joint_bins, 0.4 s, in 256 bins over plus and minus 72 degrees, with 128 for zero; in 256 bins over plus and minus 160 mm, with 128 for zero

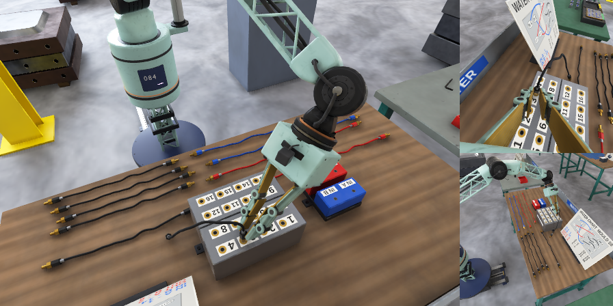R joints -13 66 50 -39 70 106, 1101 33 157, 12 -58 -81, -98 -21 0, 16. Torso joints 153. Base. Camera 1355 -116 721, -63 26 -73, 41 91 -3

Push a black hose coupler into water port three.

128 129 128 128 127 129 0 128 128 128 128
